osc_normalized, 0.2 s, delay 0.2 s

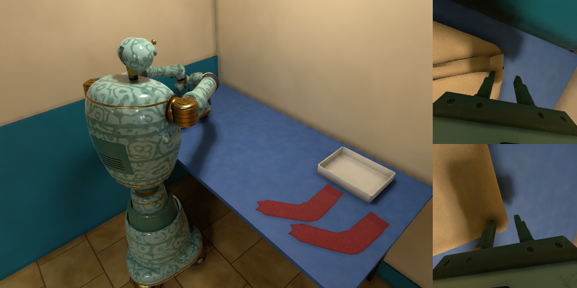R 636 -28 872, 28 -11 -95, 88 -36 30, 40. L 722 171 874, 33 1 -94, 88 -38 30, 41. Base. Camera -762 -812 1778, 71 37 -61, 44 -90 -4

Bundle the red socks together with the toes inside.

[-0.078, 0.011, 0.137, 0.008, 0.017, -0.011, 0.27, -0.073, 0.020, 0.137, 0.015, 0.022, -0.014, 0.26, 0.000, 0.000, 0.000]
